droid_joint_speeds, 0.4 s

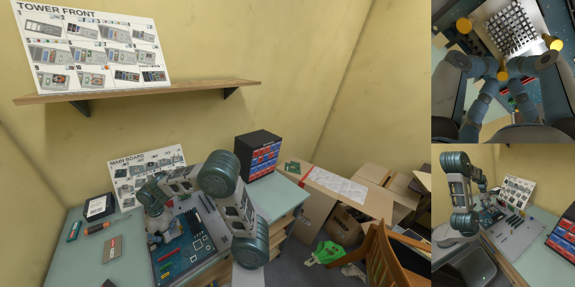R joints 40 -84 16 112 0 53 -149, 442 136 86, -1 0 -100, -98 -21 1, 24, tips 0 -21 157, 22 0 157, 0 22 158, -22 0 158. Torso joints 590. Base. Camera 19 118 739, 76 -44 -48, -50 -87 0

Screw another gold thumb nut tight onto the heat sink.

[-0.01, 0.01, 0.01, 0.00, 0.00, -0.01, -0.34, 0.86, 0.000, 0.000, 0.000, 0.000, 0.000, 0.000, 0.000, 0.000, 0.000, 0.000, 0.000, 0.000, 0.000, 0.000, 0.000, 0.000]
